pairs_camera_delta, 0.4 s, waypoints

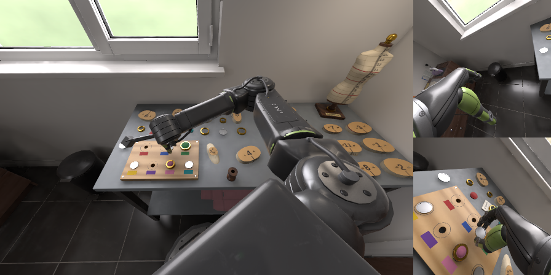R -155 39 561, 0 66 75, -35 -71 62, 25, tips 15 26 124, 24 65 125, 6 67 125, -10 43 56, -22 41 51. L -573 95 130, 0 65 76, 57 62 -53, 96, tips 15 12 123, 21 -106 124, 4 -106 125, -13 -107 122, -28 -104 102. Base. Head -35 49. Camera 522, 0 -65 -76

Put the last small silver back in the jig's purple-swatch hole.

R: position x=-60 y=+43 z=-26 rotation rx=+0.1 ry=-6.4 rz=-6.6 grip=-15 thumb thumb_x=+1 thumb_y=+12 thumb_z=-3 index index_x=-2 index_y=-5 index_z=-1 middle middle_x=+0 middle_y=-7 middle_z=-3 ring ring_x=+0 ring_y=+0 ring_z=+0 little little_x=+0 little_y=+0 little_z=+0 | L: position x=+0 y=+0 z=+0 rotation rx=+0.0 ry=+0.0 rz=+0.0 | base forward=+0 left=+0 turn_left=+0.0
